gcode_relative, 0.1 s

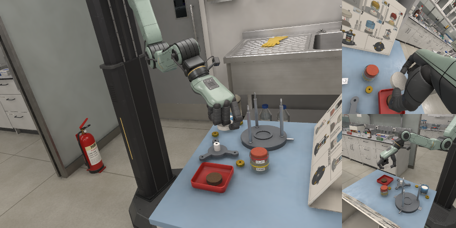R 663 -299 165, 3 -2 -100, 93 -38 4, 27, tips 22 25 129, 22 88 130, 8 54 76, -13 51 67. Base. Camera 1067 -914 562, -65 65 -40, 75 64 -19

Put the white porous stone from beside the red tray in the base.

G91 G1 X1.9 Y23.6 Z3.2 A0.1 B0.0 C0.4 S12.1
